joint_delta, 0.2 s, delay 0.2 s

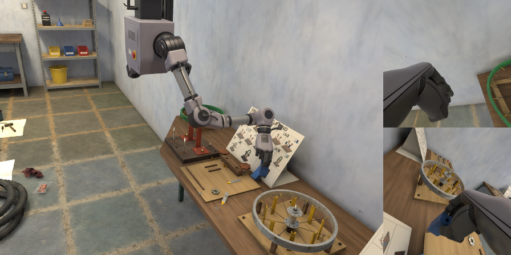R joints 8 34 80 -2 -104 110, 370 -609 152, 0 -1 -100, -50 -87 0, 21, tips 15 30 124, 22 66 125, 5 66 125, -12 42 56, -28 39 52. L joints -5 39 126 17 -86 42, 440 420 282, 0 0 -100, -93 -37 0, 0, tips 21 -44 81, 20 -47 125, 5 -44 74, -11 -40 66, -27 -38 60. Torso joints 598. Base. Camera -508 -1497 871, 43 80 -42, 89 -44 6

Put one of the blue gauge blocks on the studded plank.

R429531729512453360485t502519493i499490497m500491497r500501500l500501499 L500499500499500499500t500500500i500499500m500500500r500500500l500501500
